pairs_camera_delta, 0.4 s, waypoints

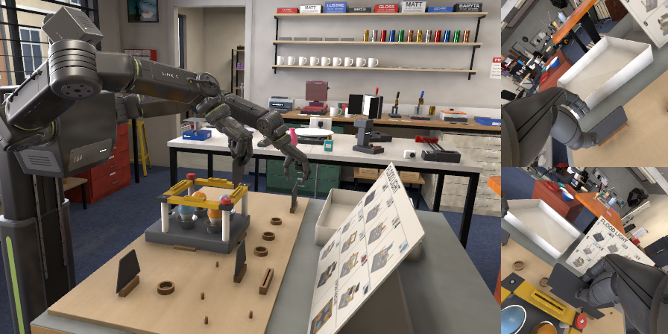R -27 -15 970, -2 95 31, 94 12 -32, 0, tips 12 33 105, 21 43 106, 5 45 105, -9 35 47, -18 35 43. L 150 38 1253, -3 97 26, -97 -9 24, 34, tips 12 -16 104, 19 -63 106, 5 -63 106, -8 -34 55, -18 -33 50. Base. Camera 476, 3 -97 -26

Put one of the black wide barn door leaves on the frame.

R: position x=-8 y=+5 z=+25 rotation rx=+0.3 ry=+0.2 rz=+0.3 thumb thumb_x=+1 thumb_y=+14 thumb_z=-6 index index_x=-2 index_y=-7 index_z=-3 middle middle_x=+0 middle_y=-5 middle_z=-2 ring ring_x=+0 ring_y=+0 ring_z=+0 little little_x=+0 little_y=+0 little_z=+0 | L: position x=+0 y=+0 z=+0 rotation rx=-0.2 ry=+0.0 rz=-0.2 grip=+1 thumb thumb_x=+0 thumb_y=+0 thumb_z=+0 middle middle_x=+0 middle_y=-1 middle_z=+0 ring ring_x=+0 ring_y=+0 ring_z=+0 little little_x=+0 little_y=+0 little_z=-1 | base forward=+0 left=+0 turn_left=-0.1
